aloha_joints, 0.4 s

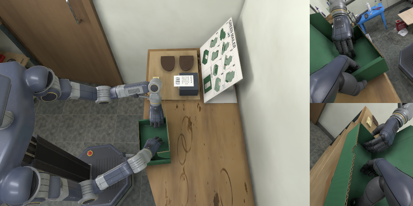R joints -2 21 -13 89 29 -77 -57, 505 -30 877, 22 -6 -97, 34 94 2, 73, tips 14 1 124, 20 89 125, 4 90 125, -13 91 121, -28 92 108. L joints 16 44 -24 60 55 -102 -77, 513 131 887, -11 0 -99, 2 100 0, 5, tips 15 -38 123, 20 -58 124, 4 -59 124, -12 -62 121, -27 -62 109. Torso joints 624. Base. Camera 564 -340 2022, -2 46 -89, 99 -11 -8
[0.281, 0.770, -0.420, 1.042, 0.958, -1.775, -1.335, 0.05, 0.015, -0.038, 0.123, 0.020, -0.058, 0.124, 0.004, -0.059, 0.124, -0.012, -0.062, 0.121, -0.027, -0.062, 0.109, -0.038, 0.375, -0.233, 1.556, 0.505, -1.348, -0.987, 0.76, 0.014, 0.001, 0.124, 0.020, 0.089, 0.125, 0.004, 0.090, 0.125, -0.013, 0.091, 0.121, -0.028, 0.092, 0.108, 0.624, 0.000, 0.000, 0.000]

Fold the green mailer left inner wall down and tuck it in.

[0.349, 0.611, -0.431, 1.323, 0.889, -1.641, -1.439, 0.00, 0.016, -0.046, 0.121, 0.021, -0.057, 0.124, 0.004, -0.056, 0.123, -0.012, -0.062, 0.121, -0.028, -0.062, 0.109, -0.030, 0.359, -0.228, 1.518, 0.521, -1.319, -1.023, 0.74, 0.015, 0.004, 0.124, 0.021, 0.089, 0.126, 0.004, 0.090, 0.125, -0.013, 0.091, 0.121, -0.028, 0.093, 0.108, 0.623, 0.000, 0.000, 0.000]
